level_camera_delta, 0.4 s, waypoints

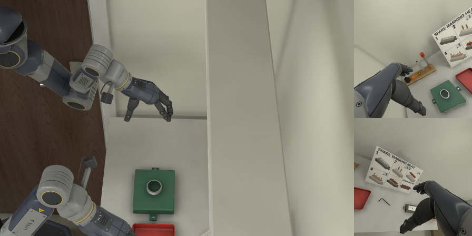R -114 1262 603, 0 100 0, 94 0 -35, 96, tips 15 -12 123, 21 106 124, 4 106 125, -13 107 122, -28 104 102. L -51 1336 1026, 8 99 -9, -100 8 1, 96, tips 15 12 123, 21 -106 124, 4 -106 125, -13 -107 122, -28 -104 102. Base. Camera 1664, 2 79 61, 100 -2 0

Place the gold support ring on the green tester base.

R499500500500500500500 L499500500500500500500 B519522454
